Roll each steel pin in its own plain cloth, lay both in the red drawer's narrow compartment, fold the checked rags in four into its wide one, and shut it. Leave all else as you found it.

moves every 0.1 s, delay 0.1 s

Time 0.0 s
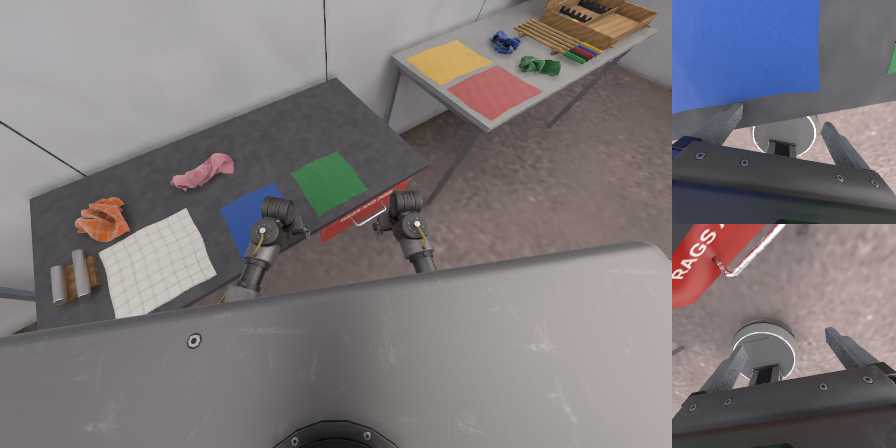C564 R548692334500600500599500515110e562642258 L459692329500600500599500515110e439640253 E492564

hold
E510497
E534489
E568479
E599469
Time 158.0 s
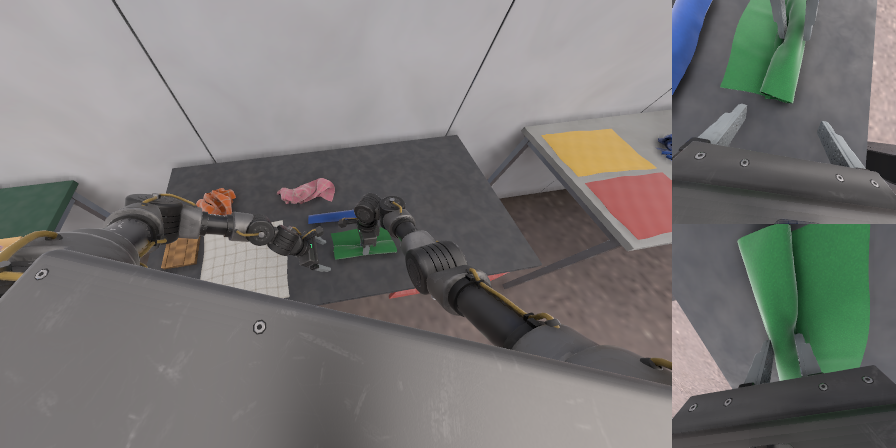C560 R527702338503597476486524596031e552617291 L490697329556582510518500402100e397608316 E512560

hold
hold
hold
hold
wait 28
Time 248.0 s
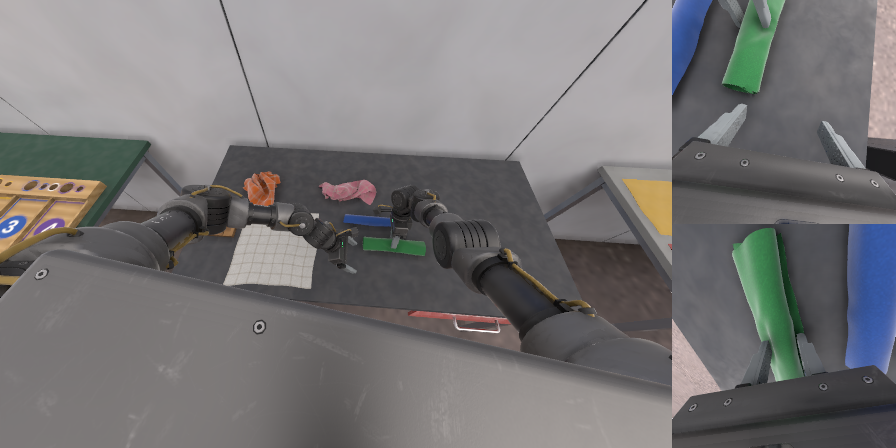C560 R555702345497595469509531595036e565607300 L517698328557582496493500400100e422610324 E512560

R500502503507500499500e507519483
R501502502512500499500
R501501501515500499500
R501501499517500499500
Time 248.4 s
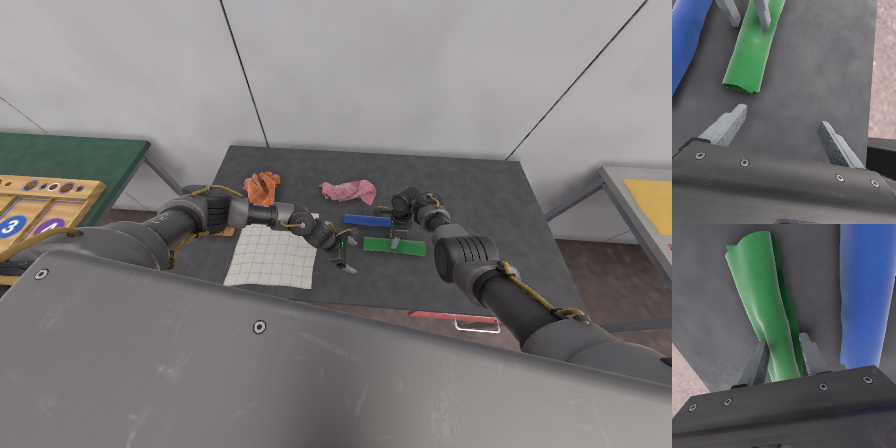C560 R555703346499598482509518598042e569618290 L517698328557582496493500400100e422610323 E512560

R501500499518500498500
R500500500518500498500
R499500500518500499500
R500500501518500499500
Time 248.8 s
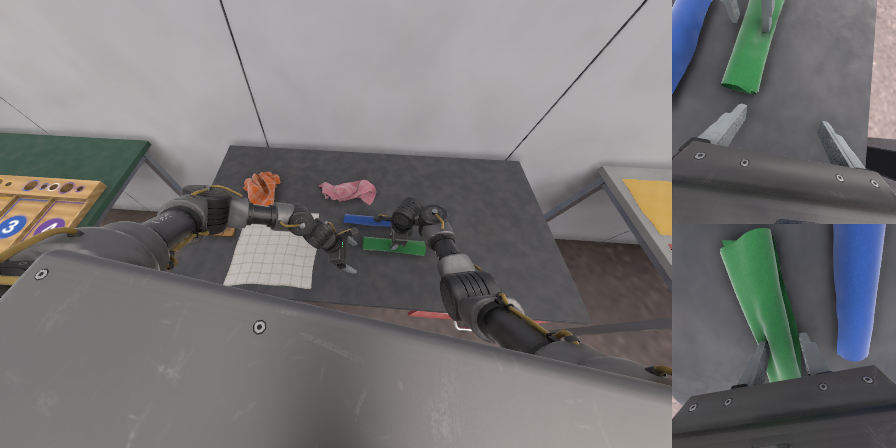C560 R555703346501600506509494599042e574629274 L517698328557582496493500400100e422610324 E512560

R501499500518500499500
R500499501519500498500
R500499500518500499500
R499500500516500499500
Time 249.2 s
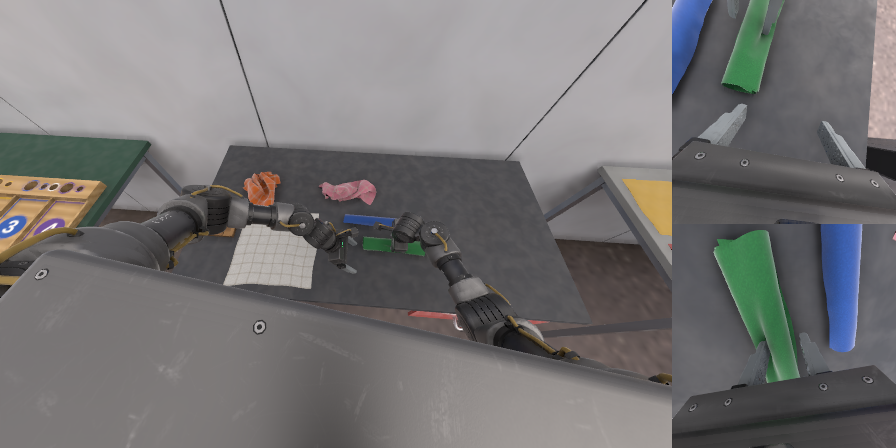C560 R555702346503595530509470595042e584634263 L517698328557582496493500400100e422610324 E512560

R500500500513500499497
R500502499511500499500
R501503499510500499500
hold
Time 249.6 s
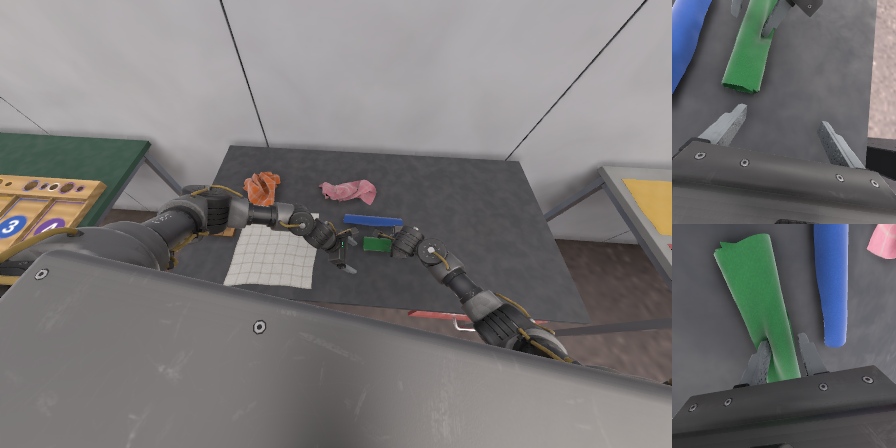C560 R555702346505589544509455589039e592633258 L517698328557582496493500400100e422610324 E512560

hold
R501501501501500500500
hold
hold
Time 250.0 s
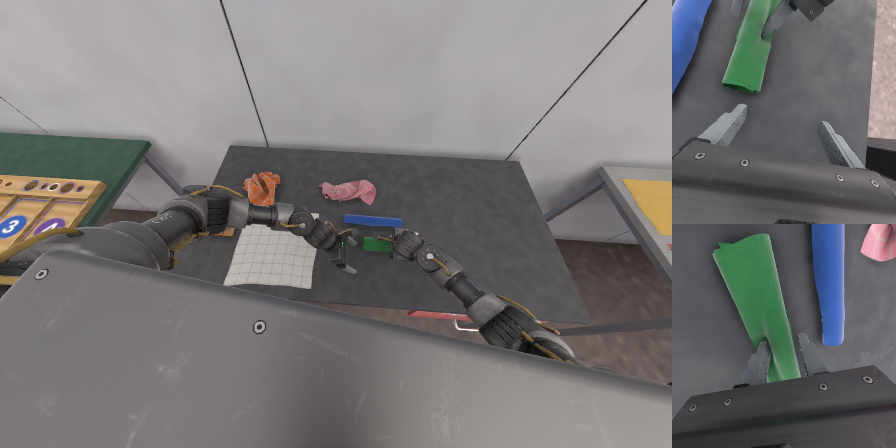C560 R555702346504588547508453588039e594633257 L517698328557582496493500400100e422610324 E512560

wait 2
R501501500500500500494
R501502499
hold
R500502500500500500494
hold
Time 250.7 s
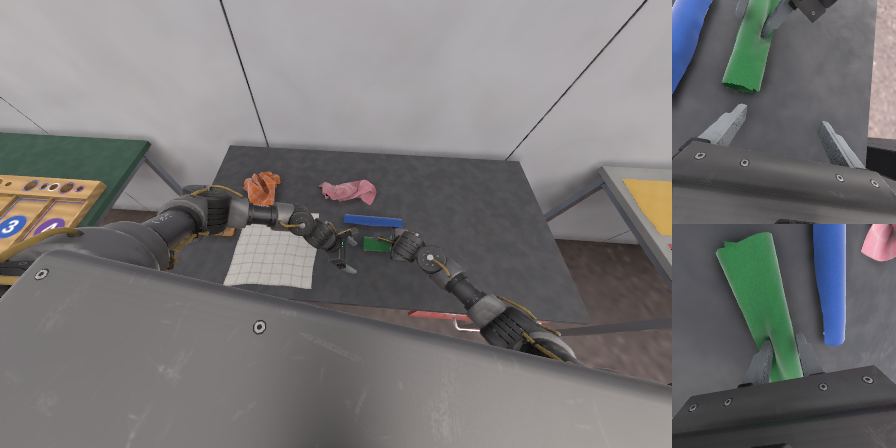C560 R555702345504588547508453588032e594633257 L517698328557582496493500400100e422610324 E512560

R500501501500500500494
hold
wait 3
R501501502493500500500
R501501503487500501500
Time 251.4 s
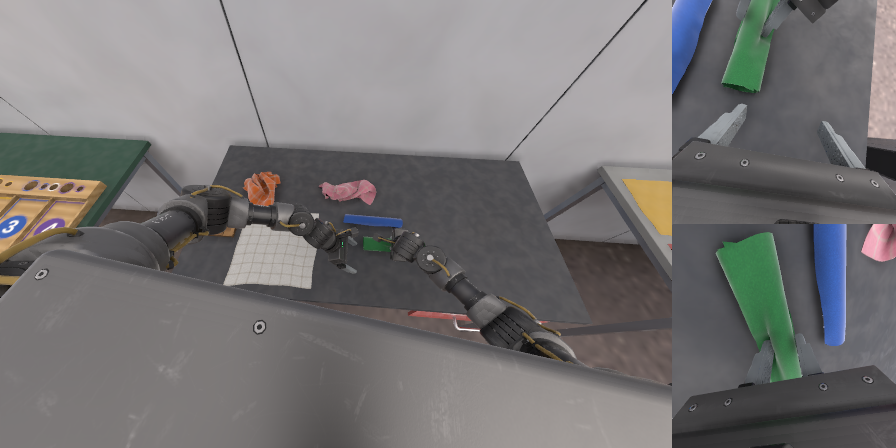C560 R555702345504589545508455589031e593633258 L517698328557582496493500400100e422610324 E512560

R501501503483501501500
R501501502483501501500
R501501502483500501500
R501501501483500501500
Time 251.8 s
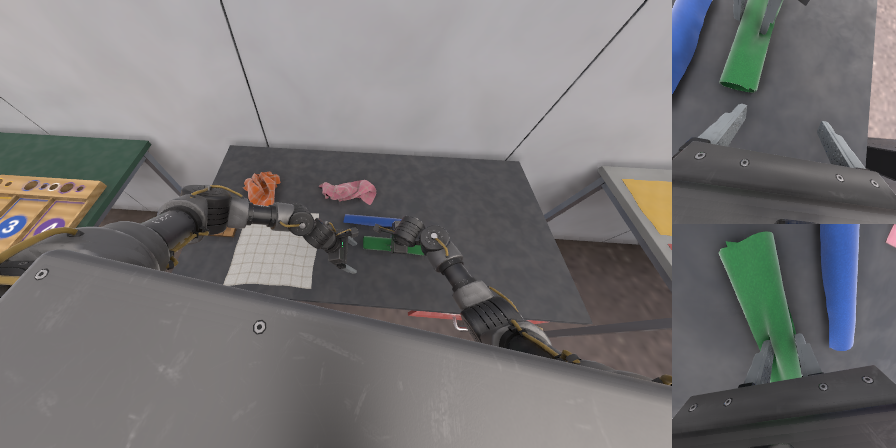C560 R556702346502597523509476597031e582633266 L517698328557582496493500400100e423610324 E512560

R501501501483500501500
R500501501483500501500
R500501501483500501500
R500501500483500501500
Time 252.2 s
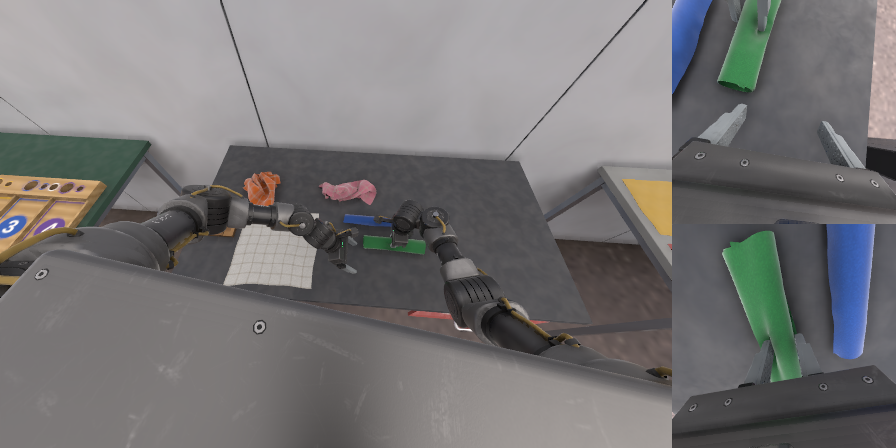C560 R555702347500600501510499600031e573626279 L517698328557582496494500400100e423610324 E512560

R500501500483500502500
R500501500483500502500
R500501501485500501500
R500501503488500500500e483461535
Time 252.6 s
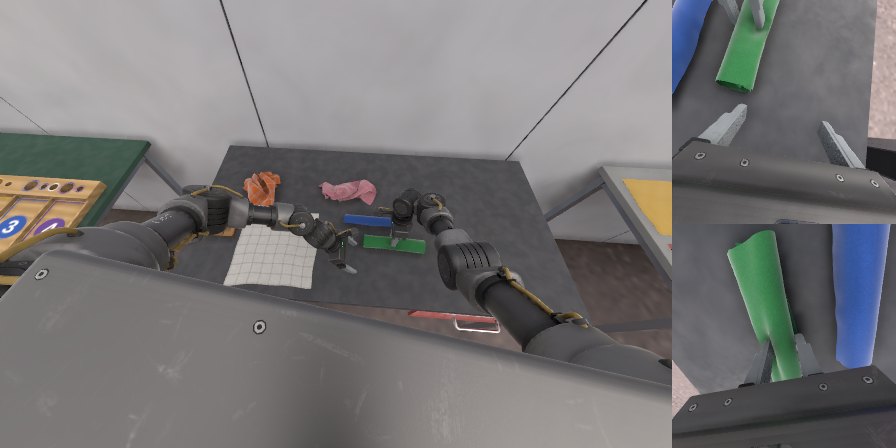C560 R555702347498598479509521597031e568612296 L517698328557582496494500400100e422610324 E512560

R500501501490500500500
R500501499493500501500
R500501498
hold
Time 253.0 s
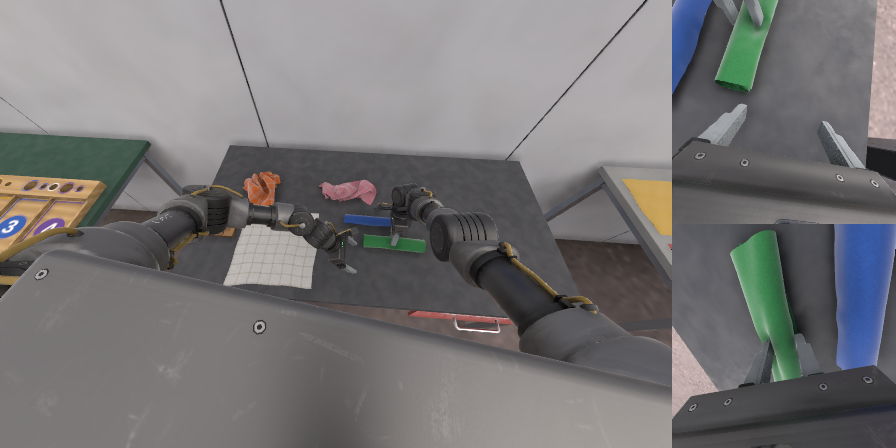C560 R555702347496595469509531595031e563604302 L517698328557582496493500400100e423610324 E512560

hold
hold
hold
R500501500
R501501500500500499514e498505496
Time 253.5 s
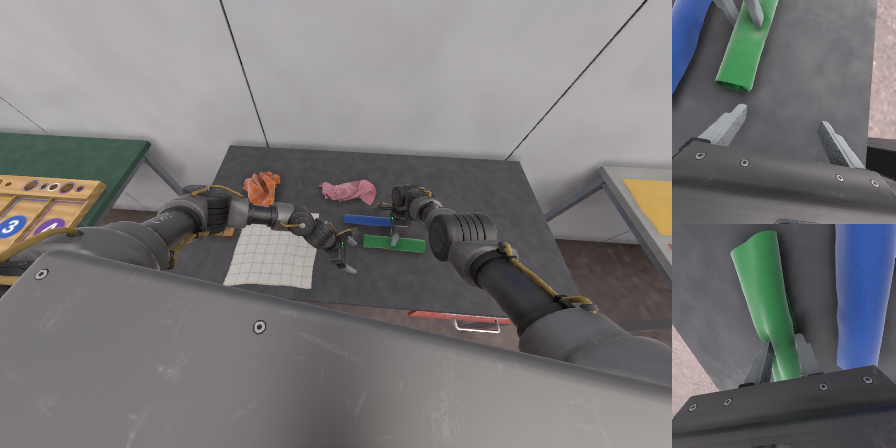C560 R555702347497595469509531595031e563604302 L517698328557582496493500400100e422610324 E512560

R501500501500500499513e498506496
Re498505497
hold
R500500501
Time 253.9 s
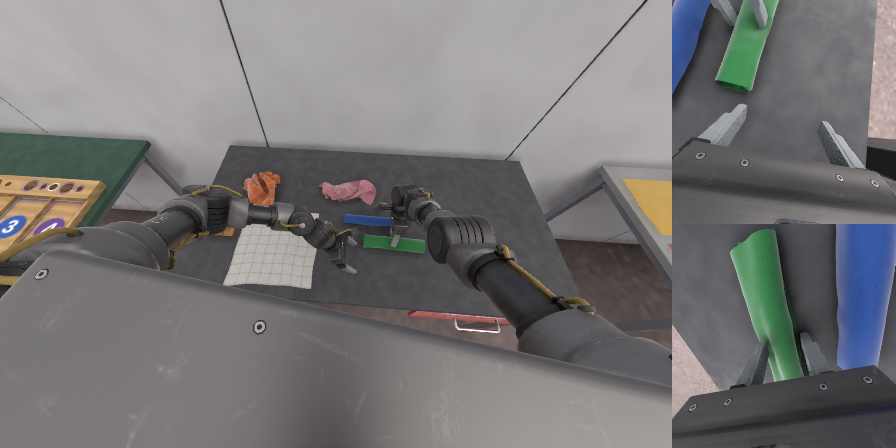C560 R555702347497595469509531595044e562605301 L517698328557582496493500400100e422610324 E512560

hold
hold
hold
hold
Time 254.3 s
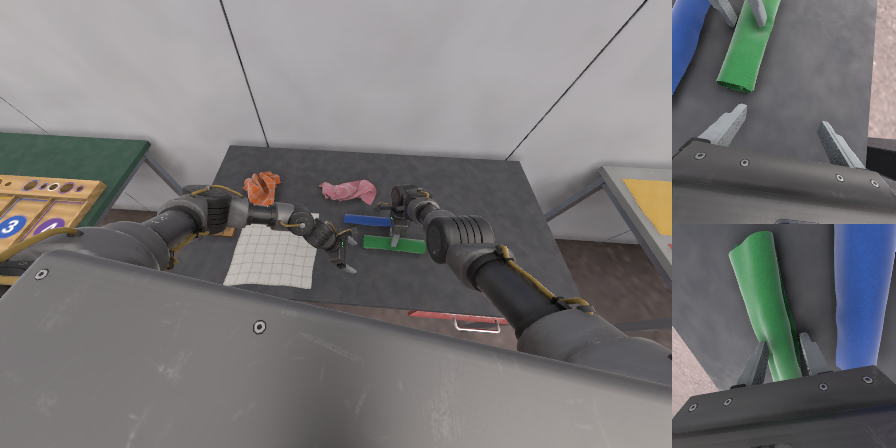C560 R555702347497595469509531595044e562605301 L517698328557582496493500400100e422610324 E512560

hold
R499492502503500501503 L497494500
R499484502506500500500 L494488500
R502481500509500499506 L490483501
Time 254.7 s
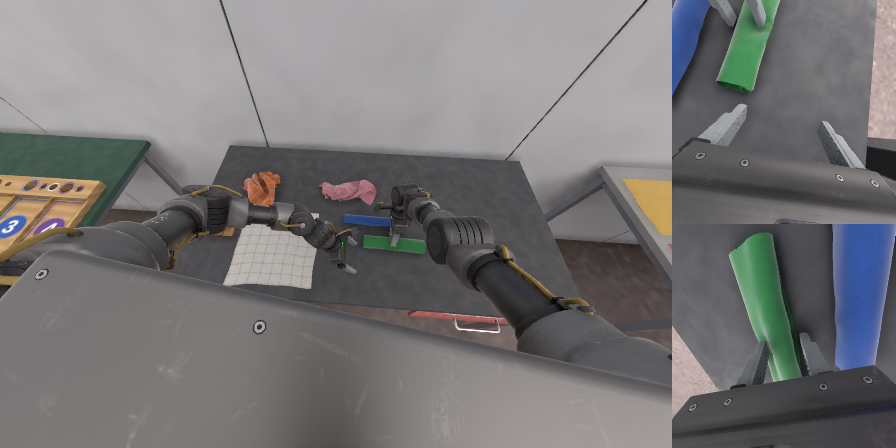C560 R555701348497596471509529595047e565611296 L516696328557582496493500400100e421609324 E512560

R502482500510500499500 L488482500
R503486499511500499500 L483481500499498502490
R506492498514500499500 L477480501497493506500
R513497492516500499496 L470477502496489509480
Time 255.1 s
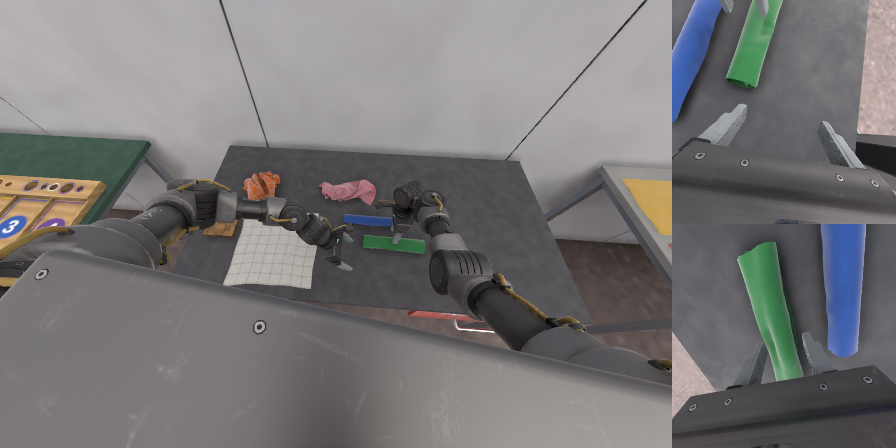C560 R556694349499599485509515598050e566624283 L511689328556583496495499400098e414605326 E512560

R521498485517499499500 L464475499496488511500
R528497477517499499497 L459473498496488511491e477474509
R533497471517499499500 L456473497496489511500
R538498466517499499500 L454474497495489511489
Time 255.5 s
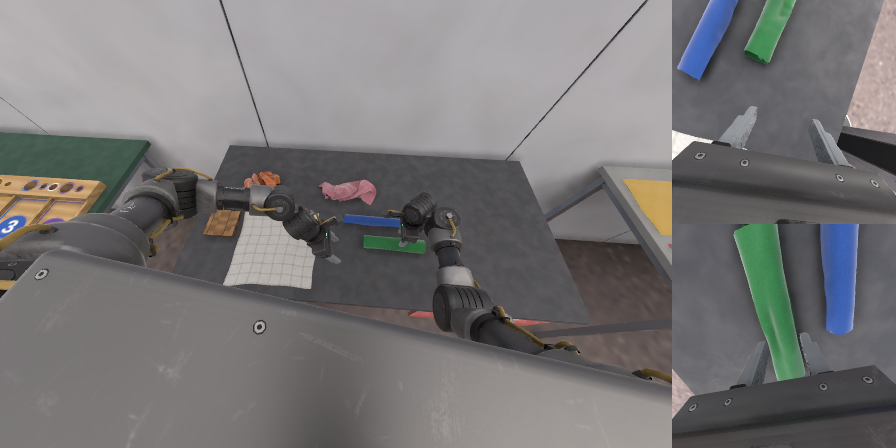C560 R564693342500600508508492599045e570636263 L496679328544590500512494401071e405596329 E512560

R542499464517500499500 L453475497495488512500
R544499462517500498497 L456477497495488512491
R544498461518499498500 L461480496495488511500
R542498461518499499500 L469485497495488511490
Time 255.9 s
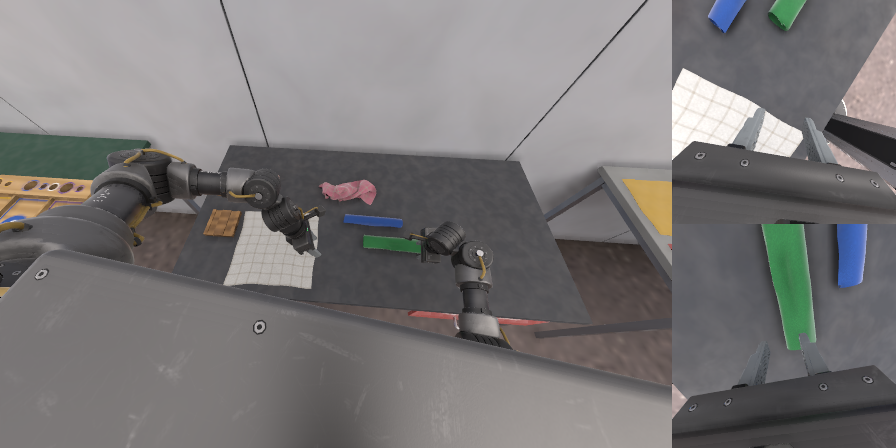C560 R580692329503595530508470595042e584641236 L479670327530595500528491404051e398587330 E512560

R539498464518499499500e545489426 L477489498496488512500
R537498466515499499500e534485433 L486494499496490510500
R535498468512499499500 L493498499
R536498469509500499500
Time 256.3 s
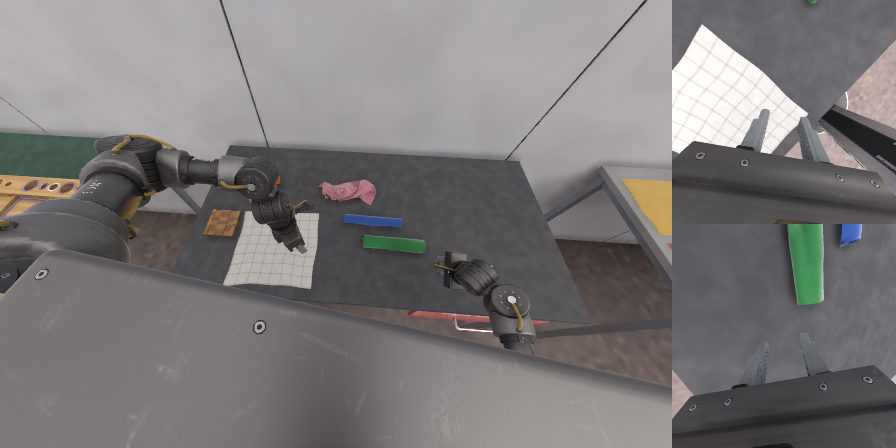C560 R595692315503587550506450587042e598636211 L470666326518598499543491410041e399583333 E512560

R536500469508500499500
R537500469508500500500
R538501468508500500500
R538501468508500499500
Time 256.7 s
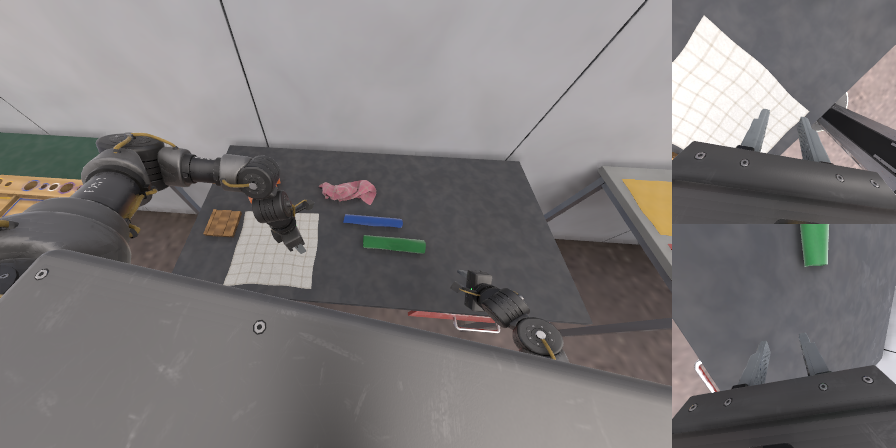C560 R609691303504581559506441580042e605629195 L470666326517598499544491410041e400583333 E512560

R537502468507500499500e507483468
R534502468507500499500
R532502469507500499500
R528502469508500500500
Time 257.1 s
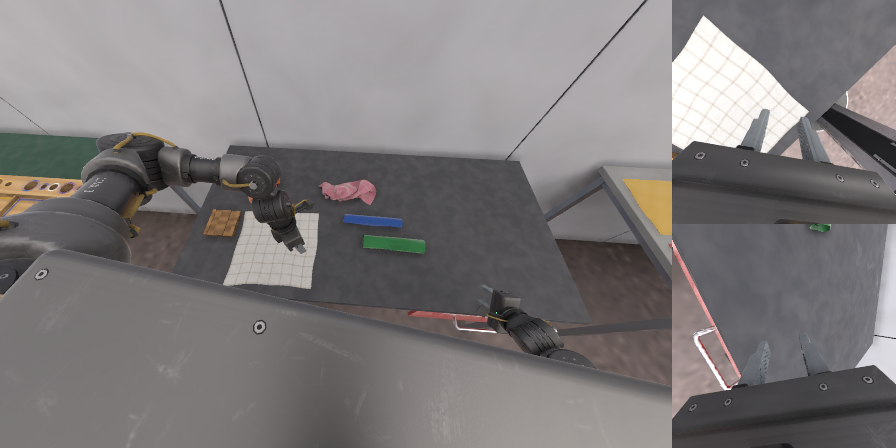C560 R623692290504575567505433574042e608622183 L470666326517598498544491410041e400582333 E512560

R525503468508500500500
R520503467507500499500
R514503467507500499500
R509505466506501499500
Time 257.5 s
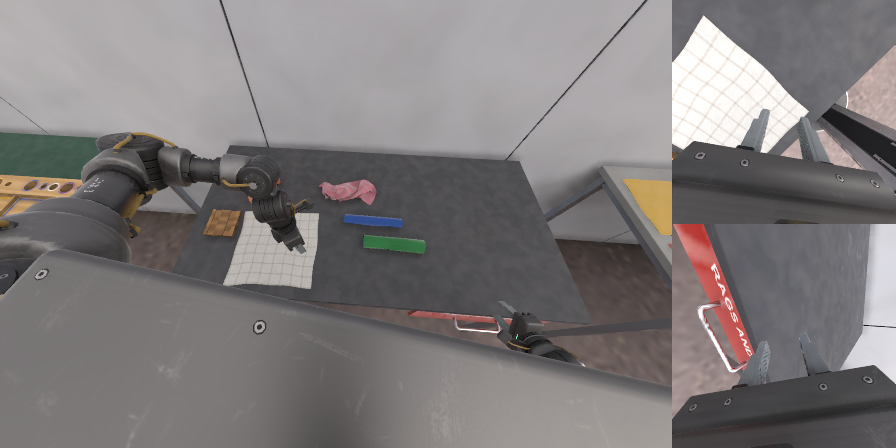C560 R632693278505568574504426567042e607616174 L470666326517598498544491410041e400583333 E512560

R504509465
R501513464501500500500
R500516463
R500515470
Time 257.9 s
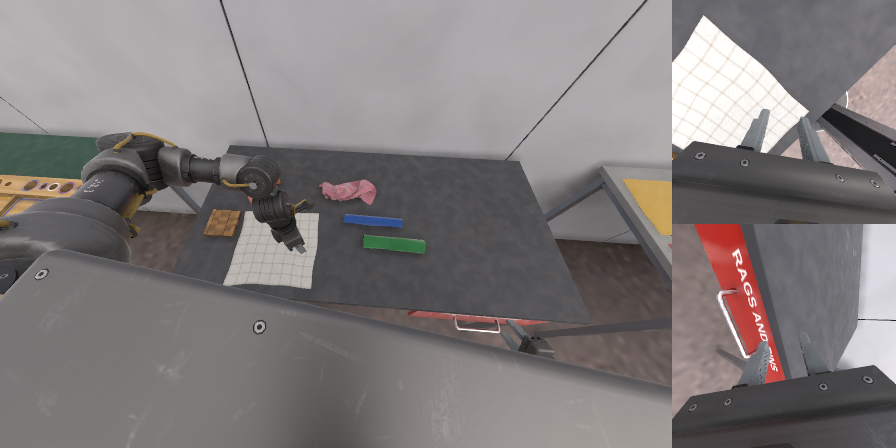C560 R634696264505564576504423564042e604613168 L470666326517598498544491410041e400583333 E512560

R500509483
hold
hold
hold
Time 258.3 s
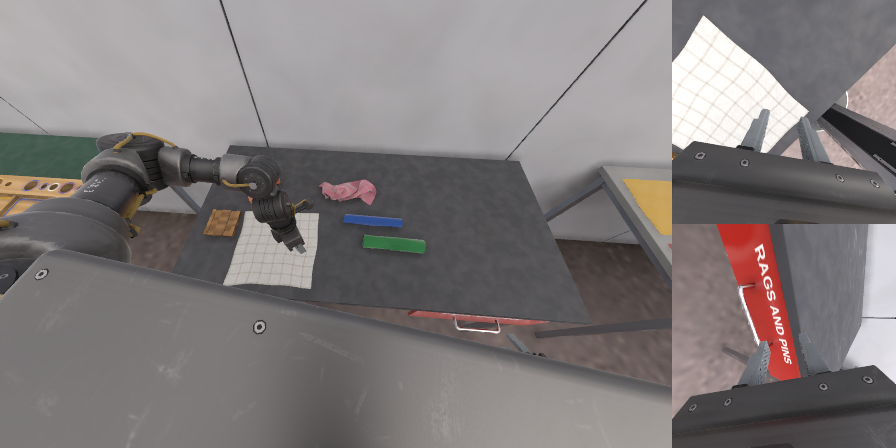C560 R634700258505564577504423564042e603612167 L470666326517598499544491410041e400583333 E512560

hold
hold
R500504500e497506500 L500504500e501501502
R500511500e497513500 L500511500e501509502
R499520500e498521500 L500520500e501519501
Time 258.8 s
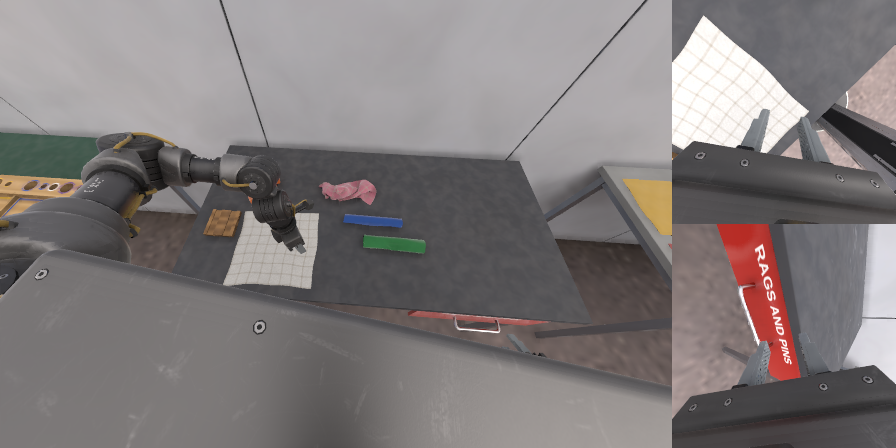C560 R634700258505564576504423564042e602614167 L470666326517599499543491410041e400583334 E512560

R499526500e499525501 L500526500e501526499
R500530500e499528503 L500530500e501528499
R500529500e500527503 L500528500e501527499
R500526500e500525501 L500526500e501526499
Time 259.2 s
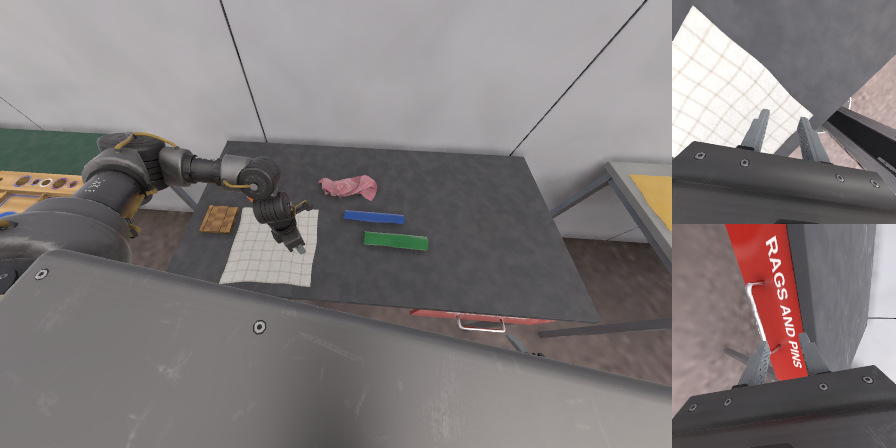C560 R634701258505564576504423564042e602615168 L470668326517599498544491410041e400584333 E512560

R500523500e500523500 L500523500e500524500
R500523500e500523500 L500523500e500524500
R500523500e500523500 L500523500e500523500
R500519500e500521498 L500519500e500521501
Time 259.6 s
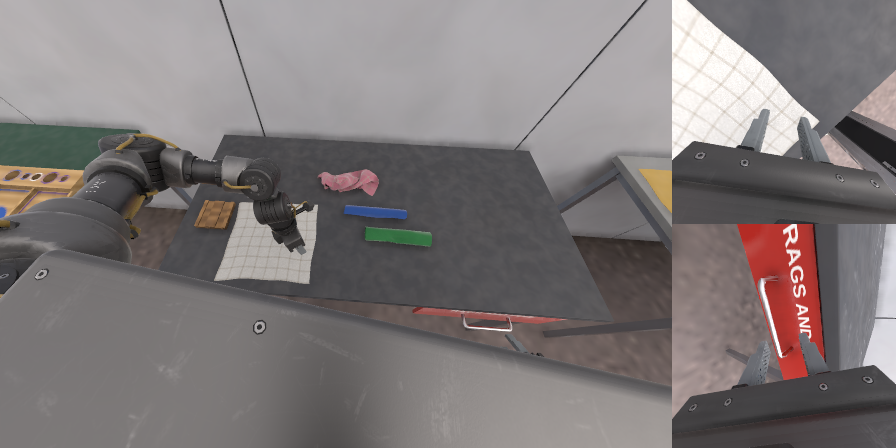C560 R633701258505564576504423564042e602615168 L470668326517598498544491410041e400584333 E512560

R500512500e500516496 L500512500e500515502
Re500507497
hold
hold
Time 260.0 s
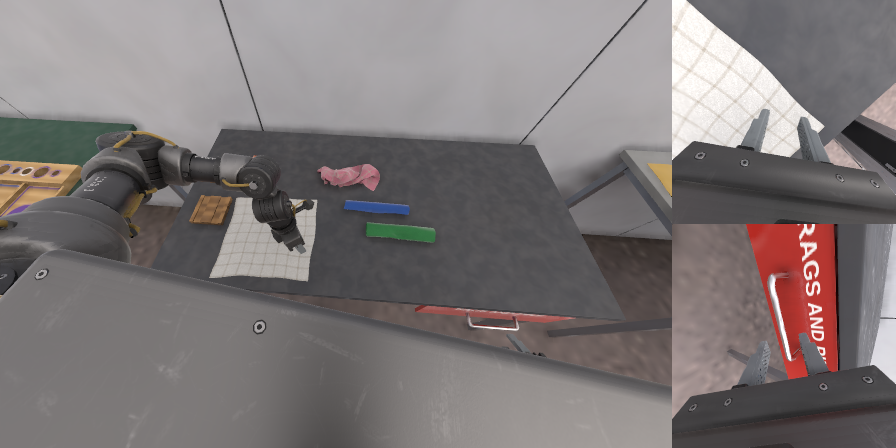C560 R633699258505564576504423564042e602613167 L470666326517598498544491410041e400582334 E512560

hold
hold
R500506507500500500497
R500511513
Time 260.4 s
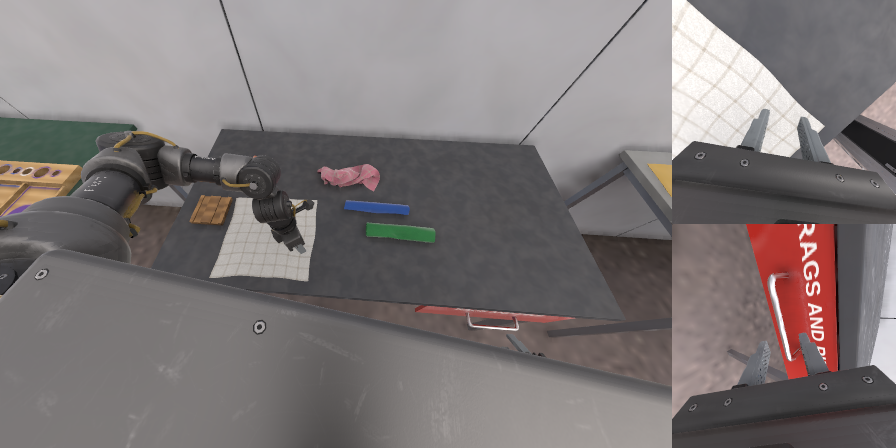C560 R634700259505564576504423564042e602614167 L470666326517598499544491410041e400582334 E512560

R500515518
R501515517500500500497
R501515517
R501515517
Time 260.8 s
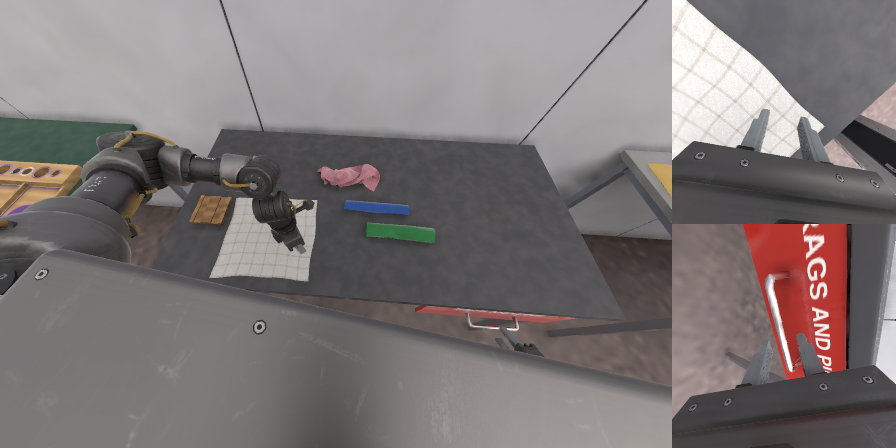C560 R634706266505564577504423564036e603619174 L470666326517598498544491410041e400582334 E512560

R500515518
R500514517
R500509511
hold
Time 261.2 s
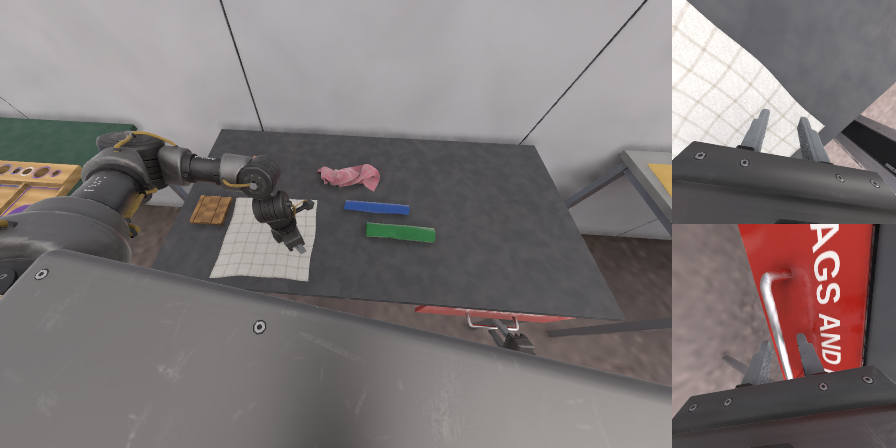C560 R634711272505564577504423564036e603623181 L470666326517598498544491410041e400582333 E512560

hold
hold
R500500500500500500464
hold
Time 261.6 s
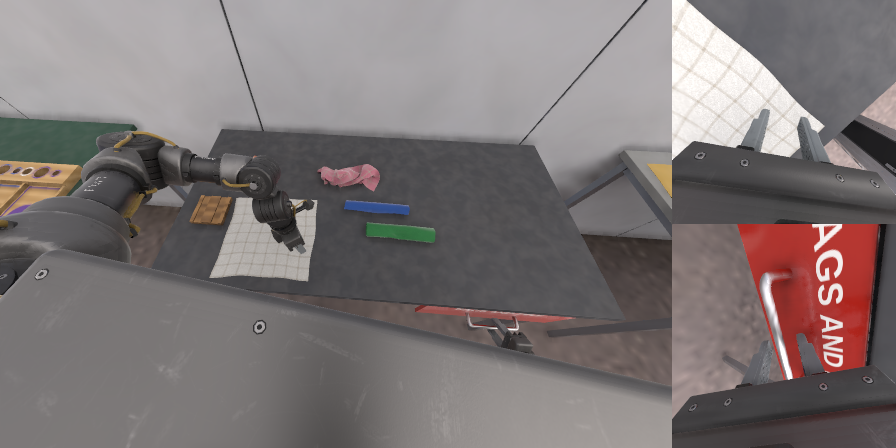C560 R634711272505564577504423564036e603623182 L470666326517598499544491410041e400582334 E512560

hold
hold
hold
hold
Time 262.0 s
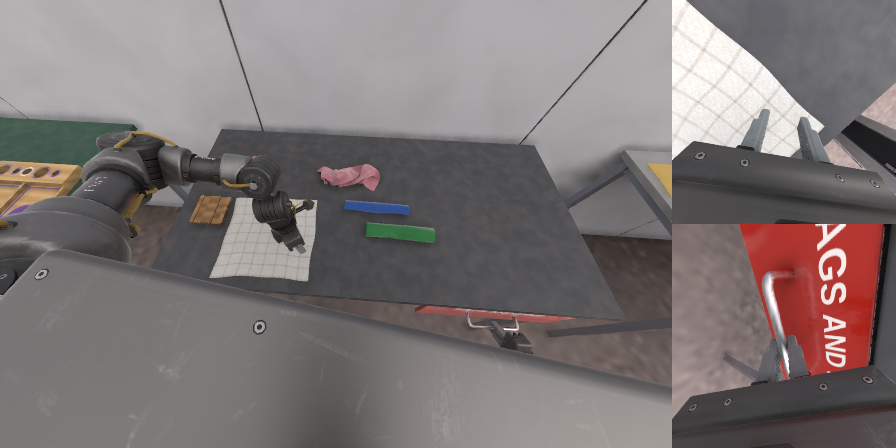C560 R633712272505564576504424564012e603623182 L470666326517599498544491410041e400582334 E512560

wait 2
R500498498
R500498495
R500498491
R499497487
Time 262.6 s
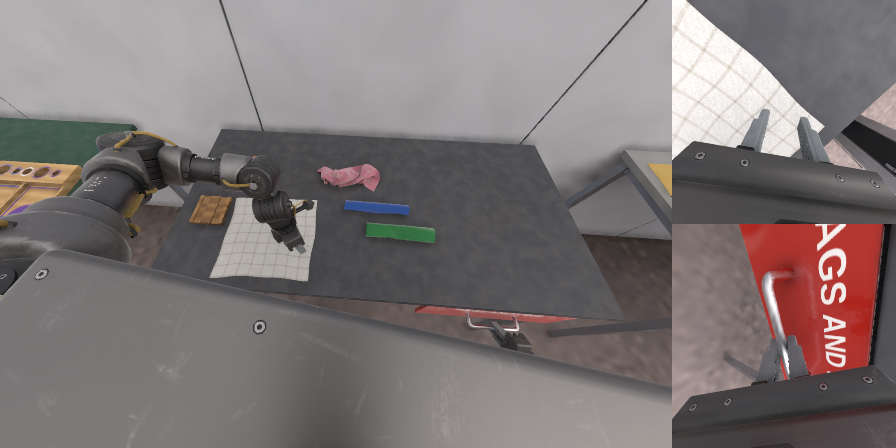C560 R633712270505564576504423564012e603623180 L470666326517599498544491410041e400582333 E512560

R499497485
R499497483
R499498482
R499498479
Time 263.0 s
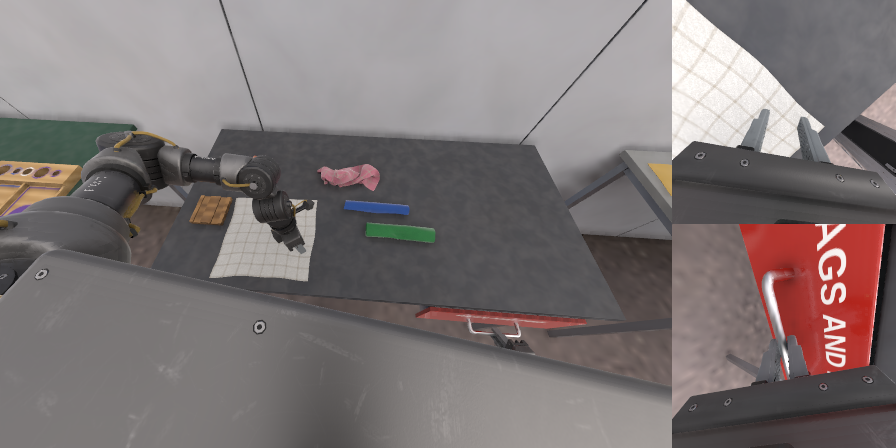C560 R633712265505564576504423564012e602621177 L470666326517599498544491410041e400582333 E512560

R499498477
R499498475
R499498473
R499498471
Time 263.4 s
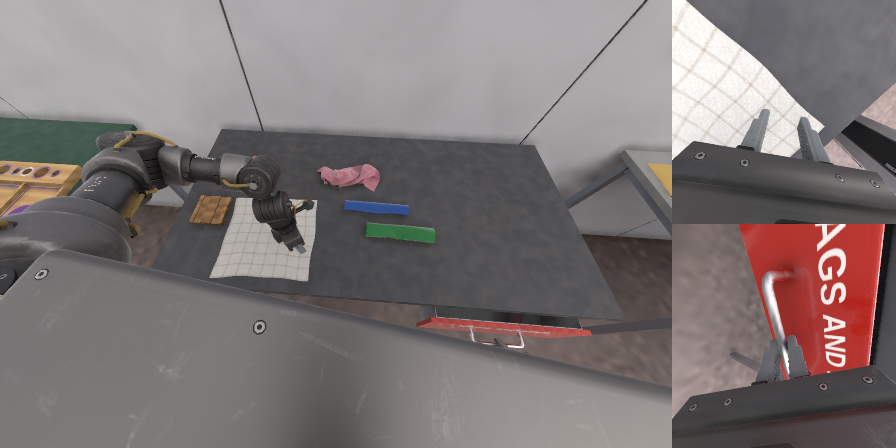C560 R632712256505564577504423564012e601618172 L470666326517599498544491410041e400582333 E512560

R499498468
R499498467
R499498464
R499498463
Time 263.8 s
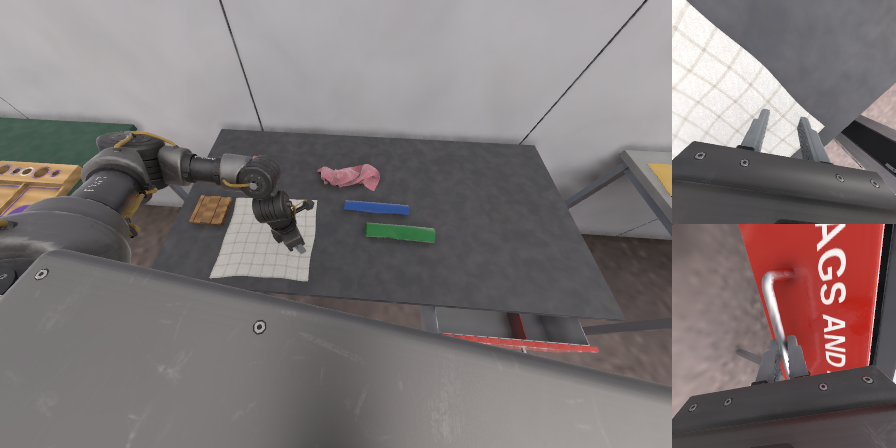C560 R631712244505564577504423564012e600615167 L470666326517599498544491410041e400582333 E512560

R499498460
R499498458
R499498456
R499498457
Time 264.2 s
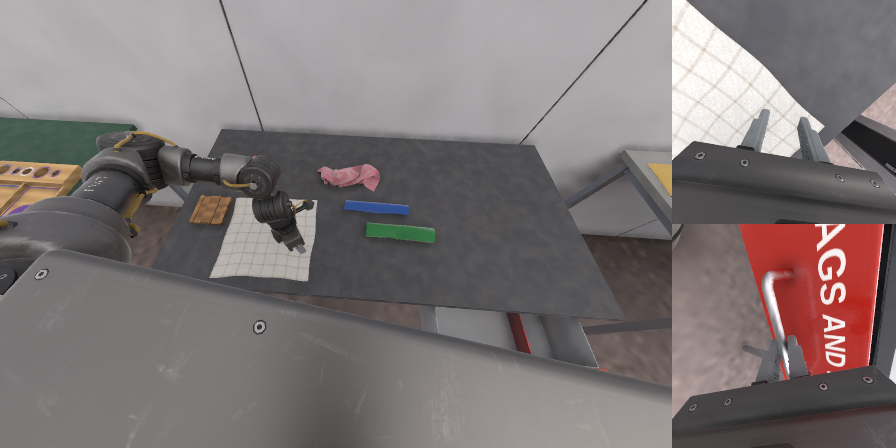C560 R630712230504564577504423564012e598610161 L470666326517599498544491410041e400582333 E512560

R500498470
R502498485
hold
hold
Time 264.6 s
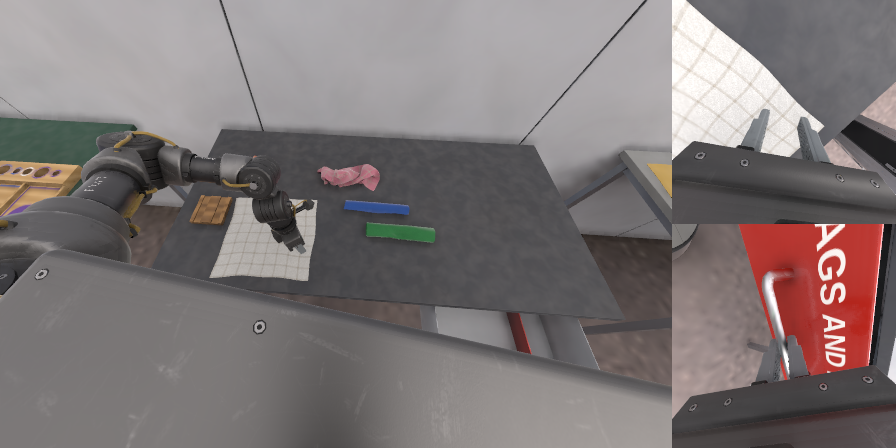C560 R630712222504564577504423564012e598609160 L470666326517598499544491410041e400582334 E512560

R502498494
R502498489
R502498485
R501499484
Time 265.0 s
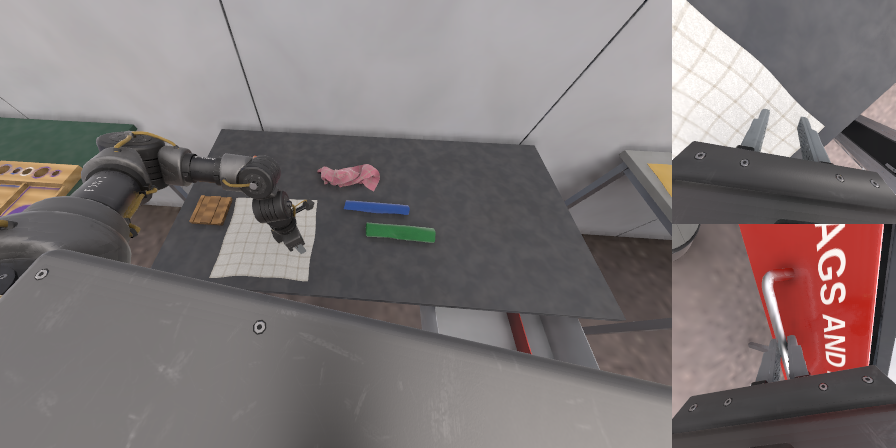C560 R629712220504564577504423564012e597608159 L470666326517598498544491410041e400582333 E512560

R501499484
R501499484
R501499484 L500500500
R501500485
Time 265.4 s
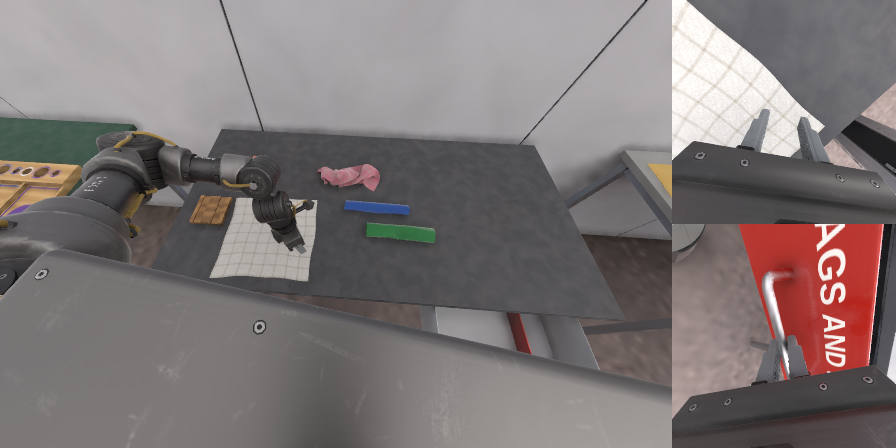C560 R629712215504564577504423564012e597607158 L470666326517598498544491410041e400582333 E512560

R501500484
R501500485
R502500489
R502500494
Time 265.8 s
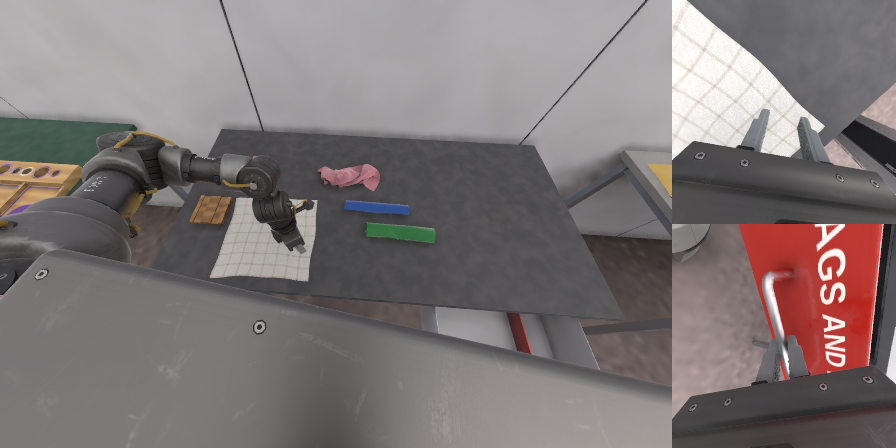C560 R629712210504564577504423563012e597606157 L470666326517598498544491410041e400582334 E512560

hold
hold
R502500493
R502500488
R501500484
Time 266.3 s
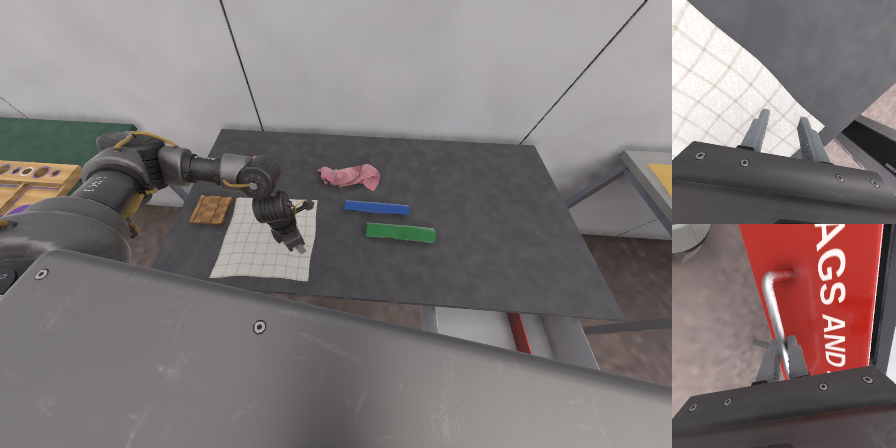C560 R629712209504564577504423563012e597606157 L470666326517598498544491410041e400582333 E512560

R501500484
R502500484
R502500485
R502500489 L500500500
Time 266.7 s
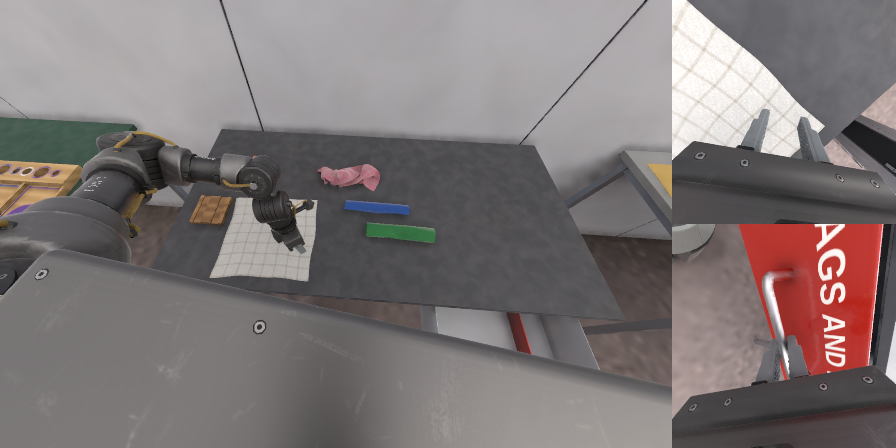C560 R628712204504563577504423563012e597606157 L470666326517598498544491410041e400582333 E512560

hold
hold
hold
R502500493
R502500488
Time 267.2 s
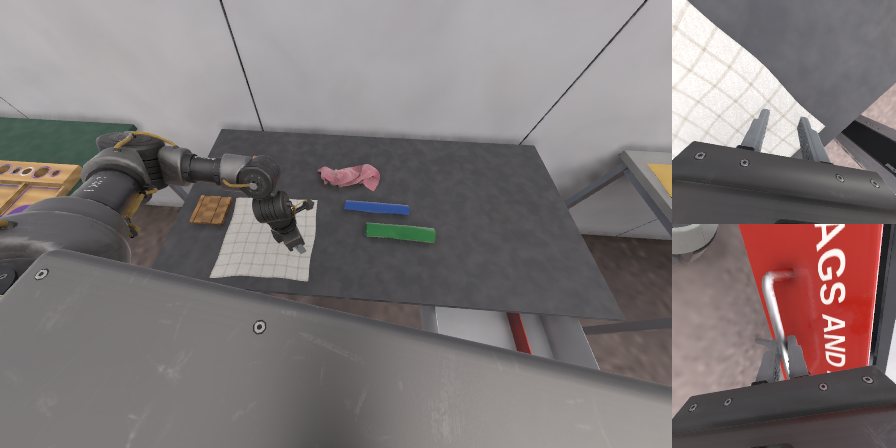C560 R628712203504563577504423563012e597606157 L470666326517598498544491410041e400582333 E512560

R502500484
R502500484
R502500488
hold
